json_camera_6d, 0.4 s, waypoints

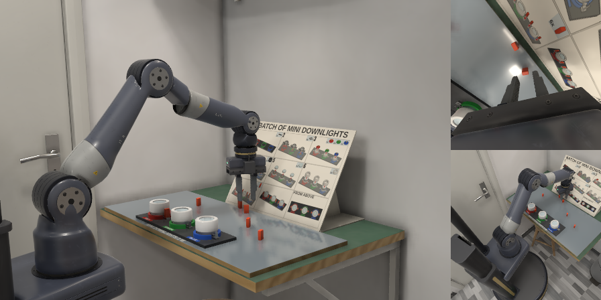R 63 139 1580, 3 99 16, 97 -6 24, 30. Base. Camera 453, -3 -99 -16
{"arm": {"position": [0.063, 0.139, 1.580], "rotation": [-0.250, -0.145, 0.957, 0.968, -0.064, 0.243], "gripper": 0.030}, "base": [0.000, 0.000, 0.000]}

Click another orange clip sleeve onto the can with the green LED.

{"arm": {"position": [0.063, 0.170, 1.585], "rotation": [-0.156, -0.150, 0.976, 0.987, -0.050, 0.150], "gripper": 0.030}, "base": [0.000, 0.000, 0.000]}
